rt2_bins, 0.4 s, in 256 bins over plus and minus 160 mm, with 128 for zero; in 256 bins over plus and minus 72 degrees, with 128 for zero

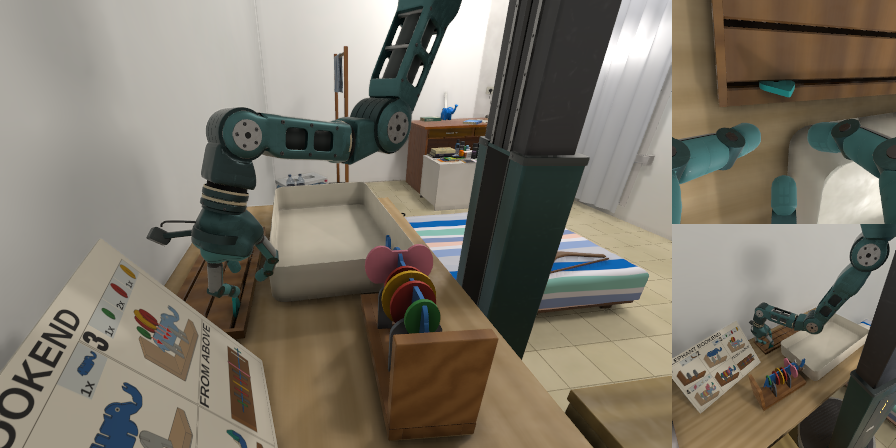R 428 261 107, 8 -36 -93, -28 -90 32, 38, tips 0 -27 152, 24 14 153, -24 14 152. Base. Camera 230 681 404, 8 -90 -42, -100 -7 -2

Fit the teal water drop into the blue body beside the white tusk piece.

0 150 129 110 125 126 124 189 128 128 128 128 128 128 128 128 128 128 128 128
